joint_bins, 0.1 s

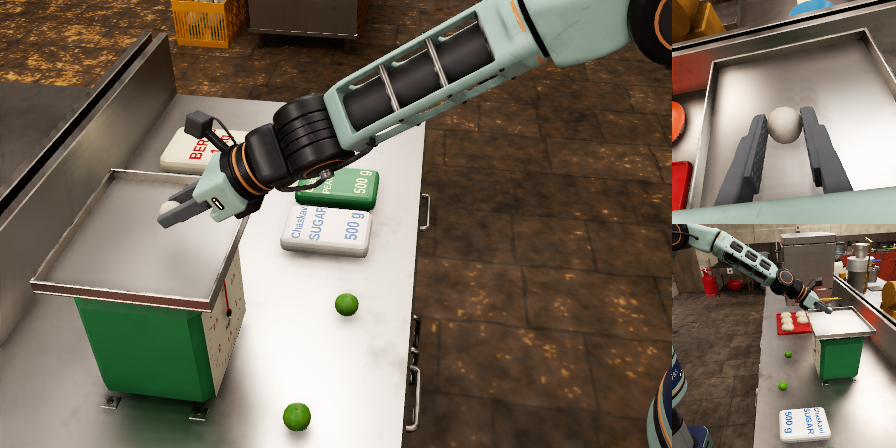R joints -3 45 -3 80 132 1 50, 867 10 282, 83 0 -56, 0 -100 0, 29. Torso joints 169. Camera 566 616 791, 11 -77 -63, -99 -14 1

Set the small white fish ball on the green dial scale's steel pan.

129 132 129 123 127 128 128 61 128
